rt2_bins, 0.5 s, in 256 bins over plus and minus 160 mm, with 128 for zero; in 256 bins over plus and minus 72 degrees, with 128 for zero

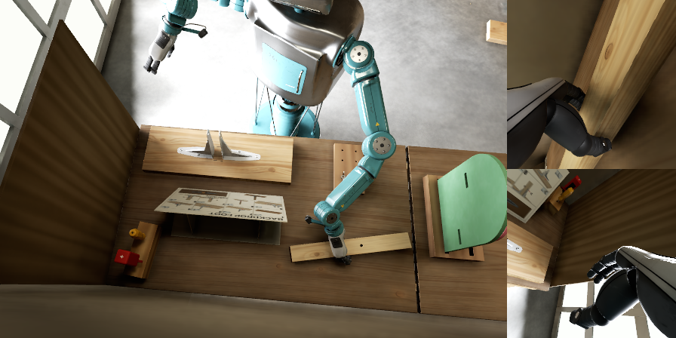R 465 -285 372, 0 -34 -94, 100 0 0, 60, tips 15 9 125, 21 84 126, 4 84 125. L 553 569 21, -33 38 -87, -75 -66 0, 52, tips 15 -13 124, 21 -80 125, 4 -81 125. Base. Camera 864 363 1294, -28 -19 -94, -58 82 1

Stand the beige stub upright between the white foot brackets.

0 128 128 128 128 128 128 94 128 128 128 128 128 128 128 128 128 128 128 172 128 128 128 157 128 128 128 128 128 128 128 128 128 128 128 128
